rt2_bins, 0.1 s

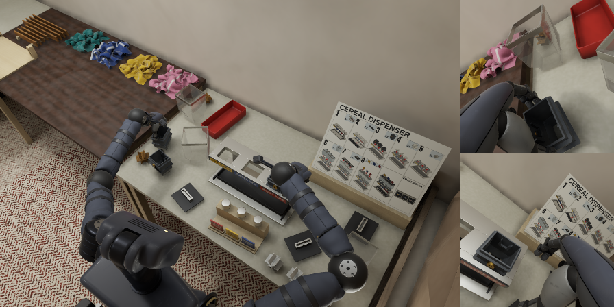R 600 -121 282, 0 1 -100, 100 -3 0, 76, tips 15 1 124, 24 92 125, 6 92 125, -10 40 66, -21 39 59. L 645 575 101, 0 0 -100, -95 -31 0, 71, tips 15 -2 124, 23 -88 125, 6 -88 125, -10 -40 66, -21 -39 59. Base. Camera -66 -384 1337, 49 38 -78, 57 -82 -5

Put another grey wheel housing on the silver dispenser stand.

0 128 128 128 128 128 128 51 128 128 128 128 128 128 128 128 128 128 128 128 128 128 128 128 128 128 128 128 128 111 129 123 127 127 131 128 128 131 128 128 128 128 128 128 128 128 128 128
